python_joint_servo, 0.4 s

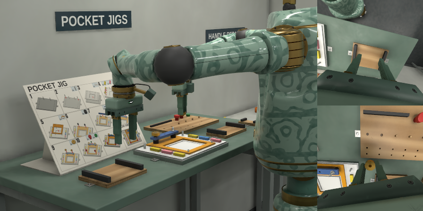R joints 93 55 -100 101 113 -93 -100, 475 -296 94, 1 -1 -100, -8 -100 1, 28. L joints 91 50 -92 99 118 -103 61, 487 264 126, 0 0 -100, 35 94 0, 50. Torso joints 361. Base. Camera -39 1518 479, 31 -93 -19, -95 -32 -2
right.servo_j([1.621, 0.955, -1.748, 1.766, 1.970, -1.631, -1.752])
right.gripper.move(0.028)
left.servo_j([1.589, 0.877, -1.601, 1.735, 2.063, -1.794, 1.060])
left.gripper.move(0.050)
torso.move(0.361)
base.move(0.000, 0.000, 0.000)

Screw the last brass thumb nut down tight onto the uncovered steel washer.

right.servo_j([1.584, 0.759, -1.670, 1.798, 1.989, -1.708, -2.228])
right.gripper.move(0.001)
left.servo_j([1.587, 0.877, -1.600, 1.734, 2.062, -1.792, 1.059])
